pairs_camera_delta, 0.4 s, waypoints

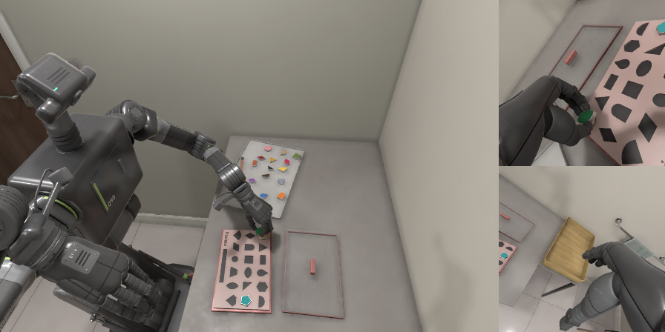R -212 205 548, 4 71 70, 98 11 -17, 96, tips 15 -12 123, 21 106 124, 4 106 125, -13 107 122, -28 104 102. L 31 221 1137, 5 71 70, -83 -36 42, 16, tips 15 -32 124, 23 -63 125, 6 -63 125, -10 -42 56, -22 -42 51. Base. Camera 1019, -4 -71 -70

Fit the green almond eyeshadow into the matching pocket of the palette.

R: position x=+0 y=+0 z=+0 rotation rx=+0.0 ry=+0.0 rz=-0.1 | L: position x=-38 y=+56 z=-56 rotation rx=+0.7 ry=+18.2 rz=+18.6 grip=-15 thumb thumb_x=+0 thumb_y=-7 thumb_z=-2 index index_x=-1 index_y=+4 index_z=-1 middle middle_x=+0 middle_y=+4 middle_z=-2 ring ring_x=+0 ring_y=+0 ring_z=+0 little little_x=+1 little_y=+1 little_z=+1 | base forward=+0 left=+0 turn_left=+0.0
